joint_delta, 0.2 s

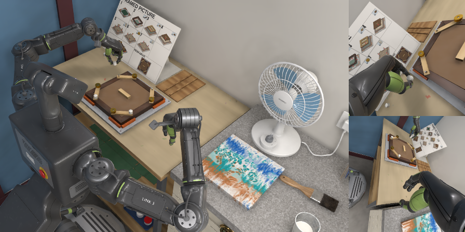R joints 101 76 -61 122 119 -84 -6, 331 -237 196, 0 0 -100, 49 87 0, 31, tips 15 24 124, 23 70 125, 6 70 125, -10 41 66, -21 39 59. L joints 92 65 -77 89 93 -68 -4, 546 342 100, 1 1 -100, -89 46 0, 4, tips 15 -33 124, 16 -59 125, 6 -45 63, -10 -42 56, -22 -41 51. Torso joints 270. Base. Camera -357 -825 1191, 55 46 -70, 70 -71 8

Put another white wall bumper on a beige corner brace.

R501500500499500499500500t500500500i501500500m499500500r500500500l499500499 L478482516503561491398496t502488496i501511496m500500500r500500500l501500500 B500500500
